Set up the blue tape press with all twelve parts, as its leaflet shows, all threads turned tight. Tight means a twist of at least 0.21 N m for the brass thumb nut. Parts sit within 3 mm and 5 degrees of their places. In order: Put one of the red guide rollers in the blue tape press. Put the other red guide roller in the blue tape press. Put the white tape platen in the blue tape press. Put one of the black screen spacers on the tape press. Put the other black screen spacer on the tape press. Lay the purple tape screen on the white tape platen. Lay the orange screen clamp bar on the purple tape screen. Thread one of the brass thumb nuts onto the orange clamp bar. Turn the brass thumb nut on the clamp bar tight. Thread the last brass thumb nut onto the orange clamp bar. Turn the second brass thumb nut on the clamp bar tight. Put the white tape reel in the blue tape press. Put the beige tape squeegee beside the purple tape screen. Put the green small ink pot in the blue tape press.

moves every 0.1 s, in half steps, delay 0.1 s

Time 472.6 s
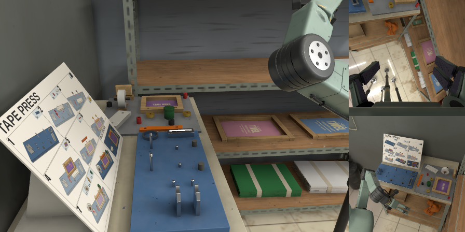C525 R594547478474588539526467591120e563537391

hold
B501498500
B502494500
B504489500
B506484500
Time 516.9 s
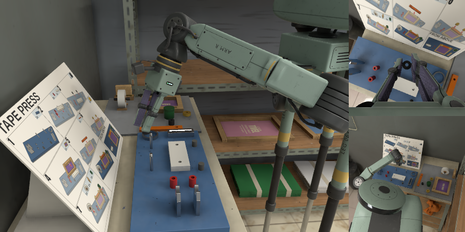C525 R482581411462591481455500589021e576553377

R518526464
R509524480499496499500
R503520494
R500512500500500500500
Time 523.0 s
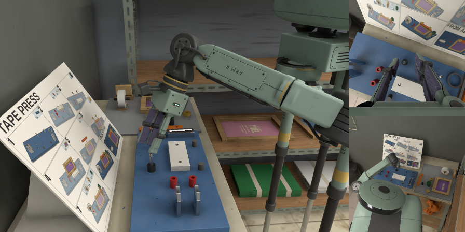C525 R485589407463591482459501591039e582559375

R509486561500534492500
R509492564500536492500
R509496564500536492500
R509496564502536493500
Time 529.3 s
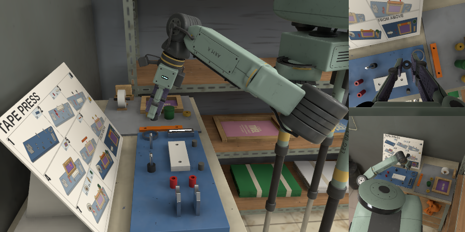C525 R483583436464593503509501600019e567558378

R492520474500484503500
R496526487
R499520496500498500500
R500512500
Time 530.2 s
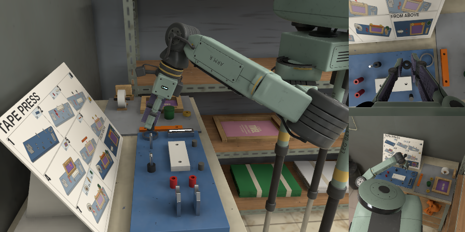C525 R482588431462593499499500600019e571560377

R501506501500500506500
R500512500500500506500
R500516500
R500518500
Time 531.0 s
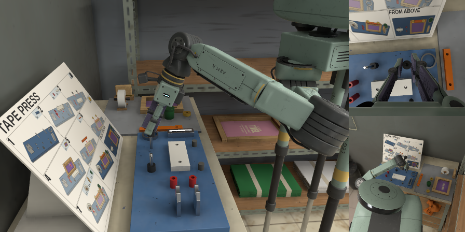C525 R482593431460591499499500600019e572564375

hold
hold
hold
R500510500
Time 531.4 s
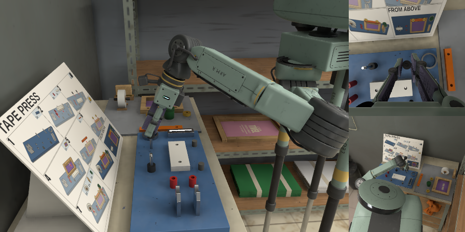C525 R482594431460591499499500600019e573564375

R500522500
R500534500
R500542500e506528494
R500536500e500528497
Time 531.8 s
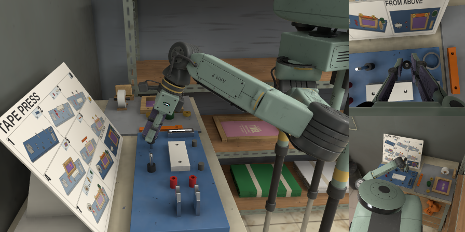C525 R482600431460591499499500600019e573567375

R500520500e503514497
R501508501
hold
R500502500
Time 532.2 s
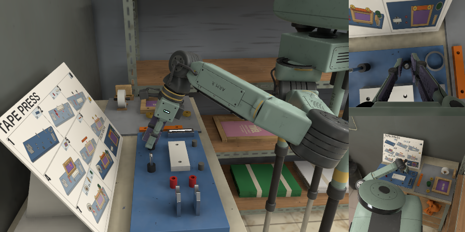C525 R482604431459591499499500600019e573570374

hold
R500502500500500500512
hold
R500500500
hold
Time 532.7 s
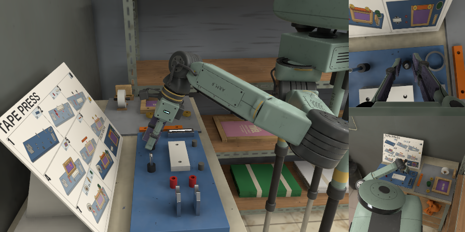C525 R482604431459591499499500600031e573570374

R500498500
R500488500
R500474500500500500509
R500454500
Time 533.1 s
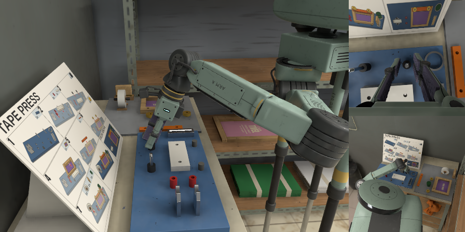C525 R482602431460591499499500600032e573570374

R498438504
R500430520
R502434540500500497500
R504452565500498494500
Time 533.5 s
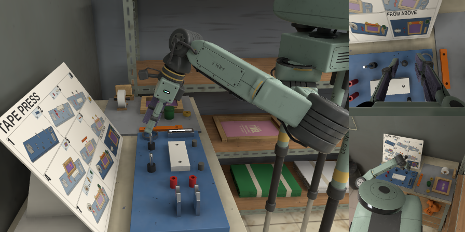C525 R482589434460591499499500600041e571563376

R504474585502498493500
R504486596500498492500
R505492601500498492500
R506496602502498493500e430466548
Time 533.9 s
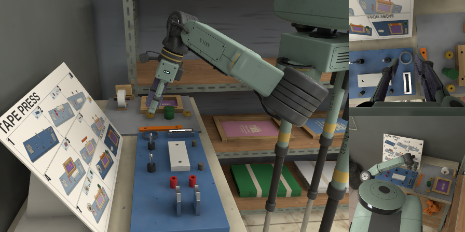C525 R483583453465594499497500600041e559552383

R506498602502498493500e431470552
R505500601502498493500e434470558
R506500605502498493500e431476564
R506504605502498493500e419500569
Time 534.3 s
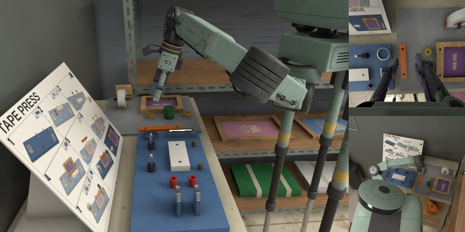C525 R484583476470595499495500600041e544544395

R505508601502498493500e422508572
R505514598500498492500e436496575
R507520591500498492500e448492572
R506536575502498493500
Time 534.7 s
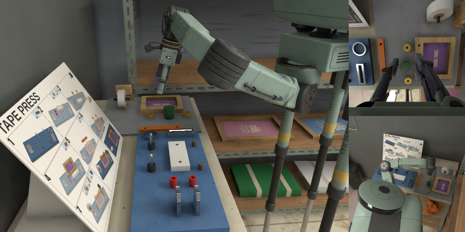C525 R486585498476597498494500600041e528543412

R502550551502498496500
R501554527
R501548513
R501534504
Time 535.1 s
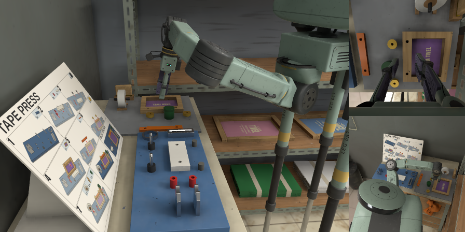C525 R486596508479598498492501600041e520544421

R500522500
R500512500
R499506499
hold
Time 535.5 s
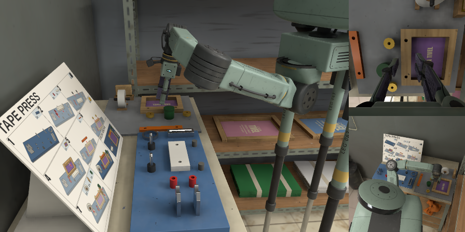C525 R486600508479598498493500600041e519547421

hold
hold
R501508499499500499500
R500520497
R500530497
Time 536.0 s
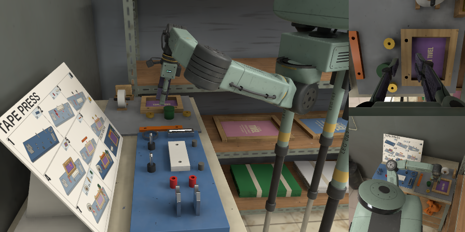C525 R486601508479598498492500600041e519547421

R499534499501500499500
R500528500
R500518500
R500508500
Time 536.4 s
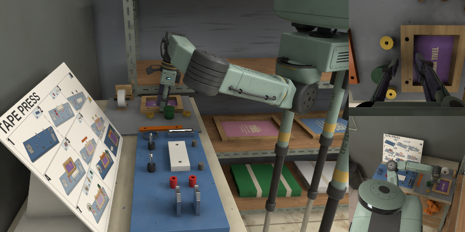C525 R486607507480598498492500600041e518550420

hold
hold
R500500500500500500476
hold
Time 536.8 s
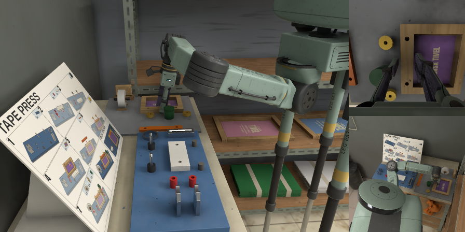C525 R486608507480598498492500600041e518550420

hold
hold
hold
hold
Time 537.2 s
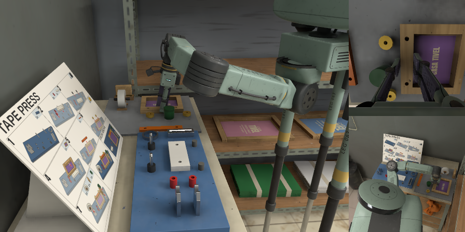C525 R486608507480598498492500600030e518550420

hold
hold
R500486500
R500472500
R501456499
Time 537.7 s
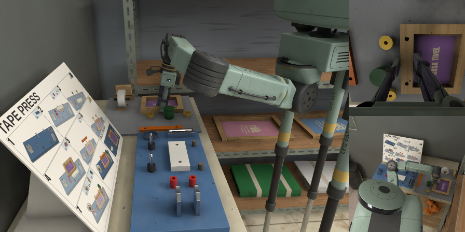C525 R486608507480598498493500600029e518550420

R500444494500502500500
R499442479499512501500
R498448458500522503500
R497462439498528504500e532512444
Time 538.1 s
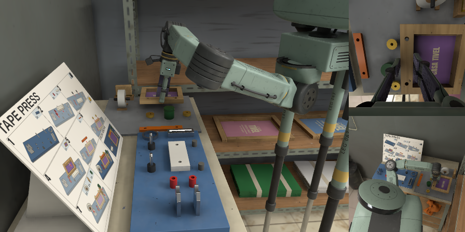C525 R486596505480598498497501600029e521545419

R497474428496532504500
R497484425496536504500
R496488424496538504500
R496490424494536503500
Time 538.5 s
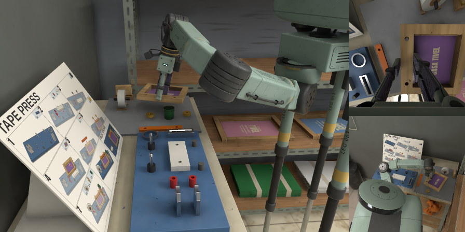C525 R486590490477597502521503598029e529549405

R497490422493536504500
R497490422491536503500
R497490425491536503500
R497488422490536501500e553500463
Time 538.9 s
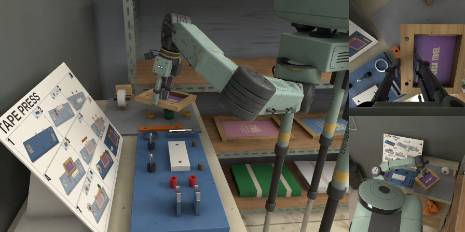C525 R485588473475597504547508588029e539555394

R497490422490536498500e554494467
R499490424492536497500e544508471
R497490425493536496500e544504474
R496490424493536496500e547494477
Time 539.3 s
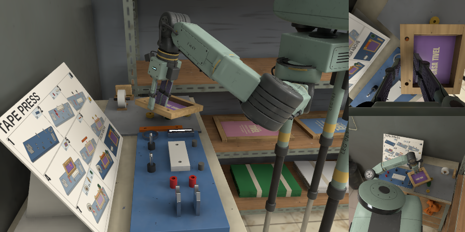C525 R484585456477597505570513570029e550557386

R497488425497536494500e540500481
R499490426500536492500e540494484
R499490426502536490500e534488489
R500490428503536492500e531486492
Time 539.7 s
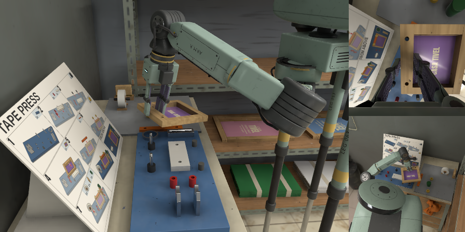C525 R484583440483598509587511548029e560556381

R499492432506536492500e523490495
R497498433506534492500e513498496
R498504441506530492500e510494499
R500516453506524494500e509498497
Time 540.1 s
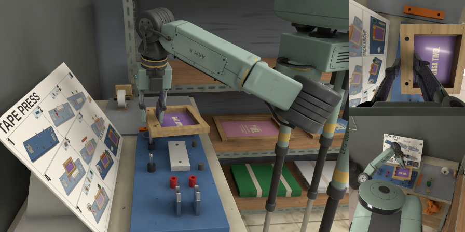C525 R483582424493598516597504522029e565554380

R499524467504516496500e509498497
R499524484501508499500e510494499
R500518494e508490500
R503512500e506494500
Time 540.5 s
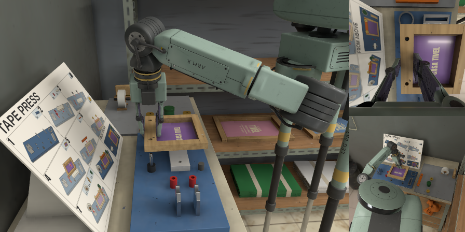C525 R483586417498598520600500509029e567554379

R501506501
hold
hold
hold
hold
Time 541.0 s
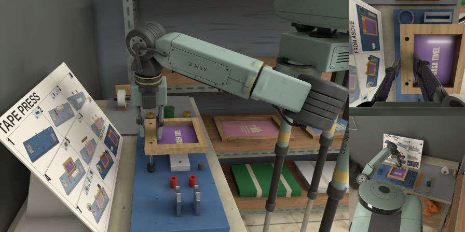C525 R483588417498598520600500509029e568553379

R500506500500500497500
R500512500
R499514501
R500514500
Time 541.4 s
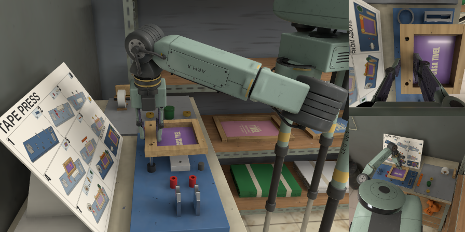C525 R483590417499598520600499509029e567554379

R500516500
R500518500
R500516500
R500510500
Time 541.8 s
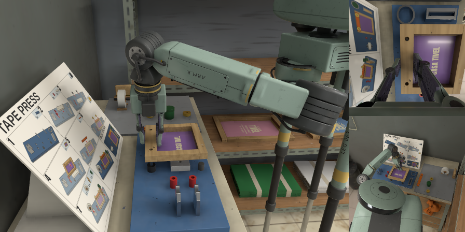C525 R483594417499598520600499509029e568555379

R500504500
hold
hold
R500512500
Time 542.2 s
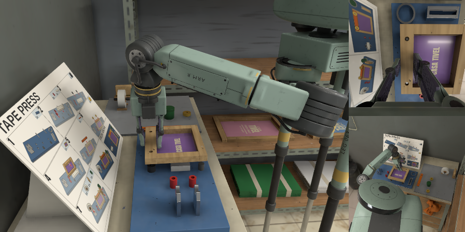C525 R483595417499598520600499509029e568556378

R500524500
R500524500
R500520500
R500512500
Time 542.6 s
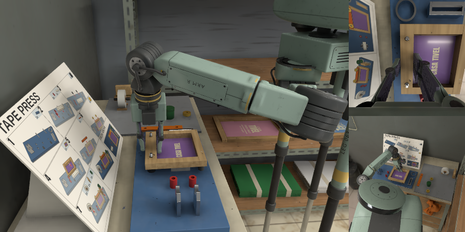C525 R483599417499598520600499509029e568558378

hold
hold
hold
R500500500500500500510
hold
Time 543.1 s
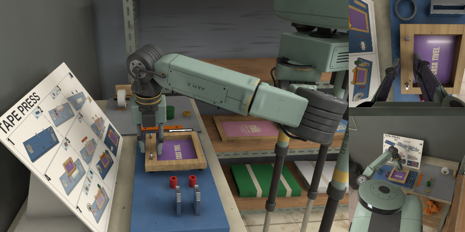C525 R483600417499598520600499509030e568559378

hold
hold
R500494500
R500482500
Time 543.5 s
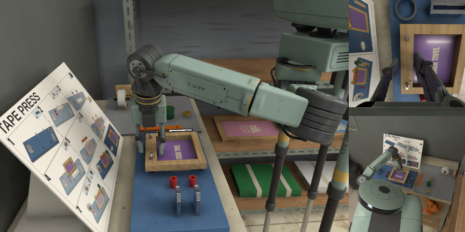C525 R483600417499598520600499509040e568559378

R501470507499496501500
R502462517494486503500
R501464527491476505500
R501474533490470507500
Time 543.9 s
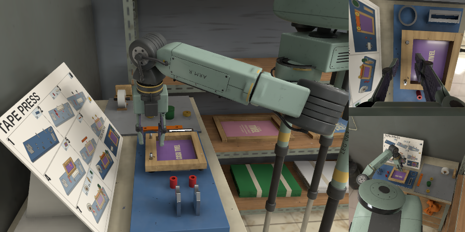C525 R483593419496599517599501517040e568555379

R501486535491466508500
R501492538491464508500
R502496537494466508500e500480508
R502496540496466510500e494498503
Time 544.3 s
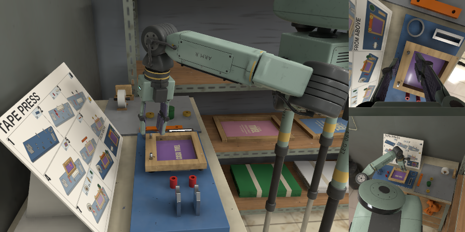C525 R484590427487599507591509541040e570547381

R502496540498466510500e491500503
R501496541500464508500e484502504
R502496542501464507500e482504504
R502500542504464507500e484496507
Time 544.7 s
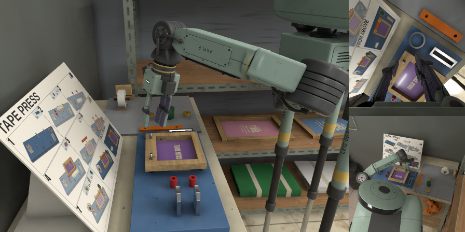C525 R484589436479598501576516564040e568546382

R502500540506464506500e481498507
R502498542507464504500e472512505
R502500542508466503500e474504508
R502502542510466499500e476488515
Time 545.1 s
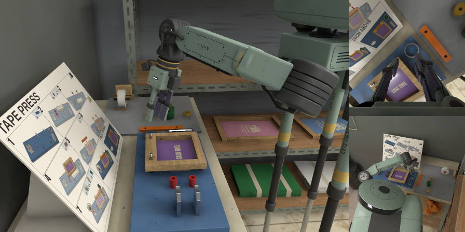C525 R484589445475597499555515582040e563547383

R505502543509464495500e467492518
R503504541509464492500e454510516
R502506540509466489500e456508517
R503506541507466487500
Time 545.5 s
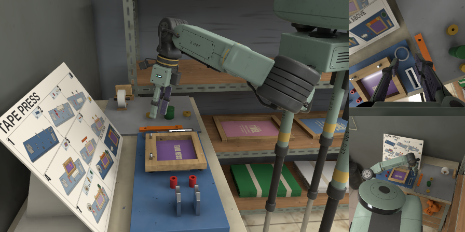C525 R485590455479598499531508595040e556546387

R505506540505468485500
R503508538506470483500
R502516534505470485500
R504524533503470483500
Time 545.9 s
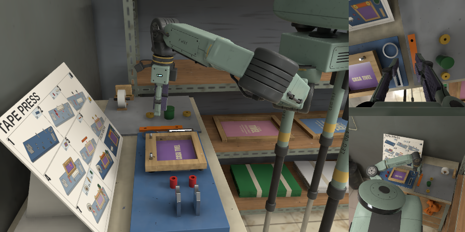C525 R486592463491600499508501600040e548544393

R505534528503476486500
R502544520500484492500
R501540510500492497500
R500528503501498499500
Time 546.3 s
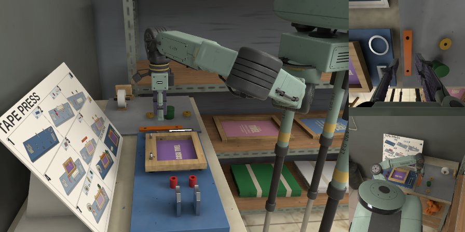C525 R487600469500600499492501600040e541544397

R500516500
R500510500
hold
hold
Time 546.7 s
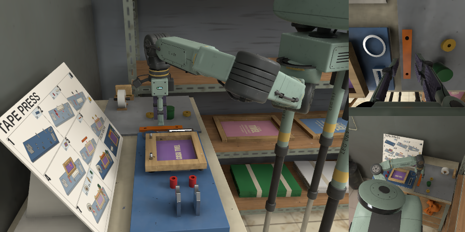C525 R487603469501600500491500600040e541546397

hold
R500508500
R501516501
R501522501
R501526501499500501500
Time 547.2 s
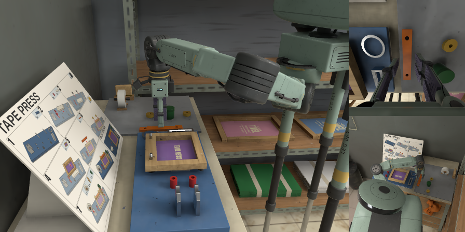C525 R487605469501600500491500600040e541546396

R500522500
R500514500
R500506500
hold
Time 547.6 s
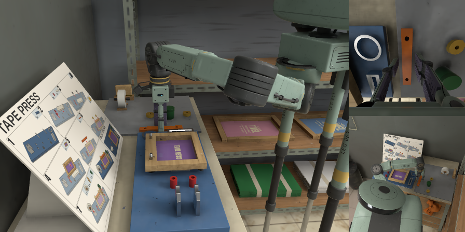C525 R487610469500600499491501600040e540548396

hold
R500500500500500500471
hold
hold
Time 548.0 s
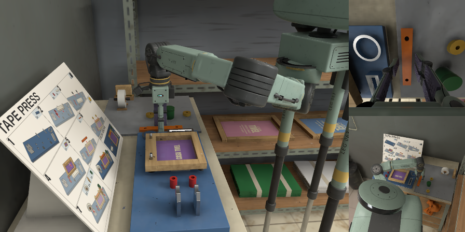C525 R487610469500600499491501600036e540548396

hold
hold
hold
hold
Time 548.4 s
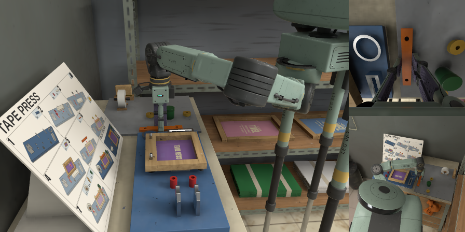C525 R487610469500600499491501600023e540548396

hold
R500488500
R500474500
R500458500
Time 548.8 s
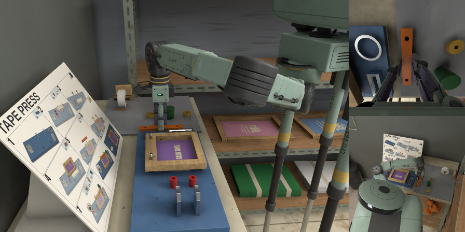C525 R487608469500600499491501600023e540547396

R500448500e499504499
R499442493500506503500e499516493
R499446484500512508500e510504490
R498456477497520514500
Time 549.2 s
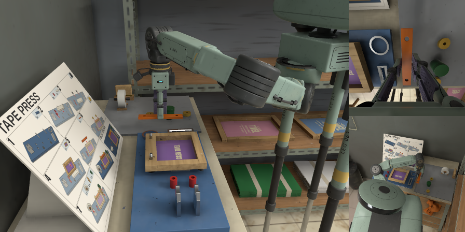C525 R487597468498600500495500600023e540547396

R496466470495526518500
R495480466494530520500
R496488465494530520500
R496490465493528518500
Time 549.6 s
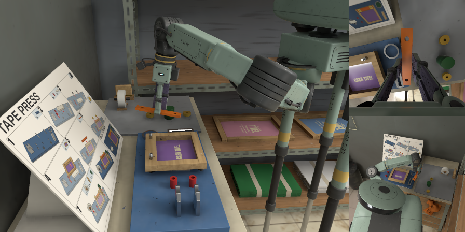C525 R486590461484599498515504599023e547547391

R496492465491530517500
R495492463490532515500
R497492462487530512500
R497492462486530511500e536504482
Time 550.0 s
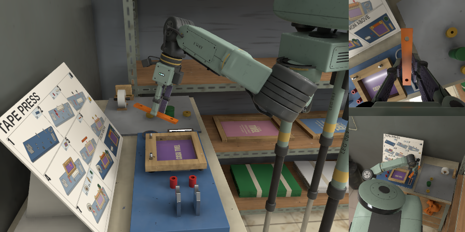C525 R485588453471596497536514592023e555551385

R497492459486532508500e537500484
R498492460484532504500
R498492460484532501500
R498492460486532497500
